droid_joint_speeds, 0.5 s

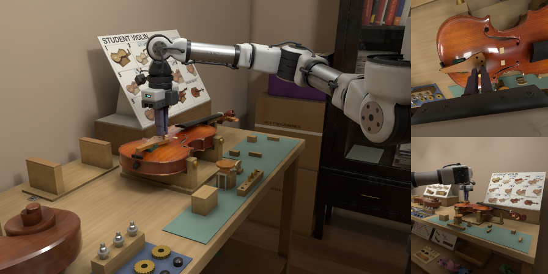R joints 55 97 -84 85 -82 96 -142, 795 -117 144, -1 2 -100, -14 -99 -2, 8. Torso joints 627. Base. Camera 336 758 464, 33 -88 -33, -94 -35 0

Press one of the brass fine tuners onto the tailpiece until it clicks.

[0.00, -0.05, -0.04, 0.01, -0.04, -0.04, 0.00, 1.00, 0.000, 0.000, 0.000, 0.000]
